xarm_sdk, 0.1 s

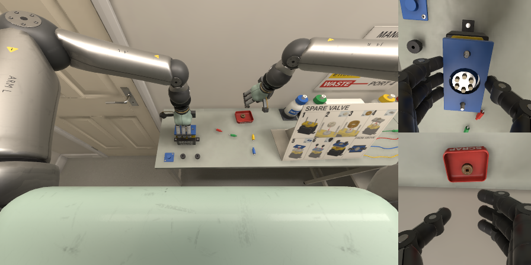R 597 -276 169, 36 -3 -93, -9 99 -6, 35, tips 0 -27 145, 23 25 146, 0 26 147, -23 25 146. L 463 68 115, -3 0 -100, 100 0 -3, 50, tips 0 35 144, 23 -33 147, 0 -33 147, -23 -33 147. Base. Head 0 60. Camera 122 -1 678, 50 0 -87, 0 -100 0
right.set_servo_cartesian([596.9, -276.0, 168.9, -176.1, 20.8, -173.4])
right.set_gripper_position(239)
right.move_thumb(0.0, -27.1, 145.1)
right.move_index(23.0, 25.2, 146.1)
right.move_middle(0.0, 26.0, 147.0)
right.move_ring(-23.0, 24.6, 146.2)
left.set_servo_cartesian([463.2, 67.9, 115.0, -178.2, -0.3, 89.9])
left.set_gripper_position(338)
left.move_thumb(0.0, 34.5, 144.4)
left.move_index(23.0, -33.4, 147.0)
left.move_middle(0.0, -33.2, 146.9)
left.move_ring(-23.0, -33.2, 146.6)
base.move(0.0, 0.0, 0.0)
head.move(0.0, 60.1)

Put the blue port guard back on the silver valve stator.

right.set_servo_cartesian([597.1, -276.1, 168.8, -176.0, 20.8, -173.4])
right.move_thumb(0.0, -27.2, 145.1)
right.move_index(23.0, 25.3, 146.0)
right.move_middle(0.0, 26.3, 147.4)
right.move_ring(-23.0, 24.9, 146.3)
left.set_servo_cartesian([463.5, 67.4, 114.6, -178.2, -0.3, 89.9])
left.set_gripper_position(280)
left.move_thumb(0.0, 31.5, 144.4)
left.move_index(23.0, -31.4, 147.0)
left.move_middle(0.0, -31.2, 146.9)
left.move_ring(-23.0, -31.2, 146.6)
base.move(-0.1, 0.0, 0.0)
head.move(-0.1, 59.9)
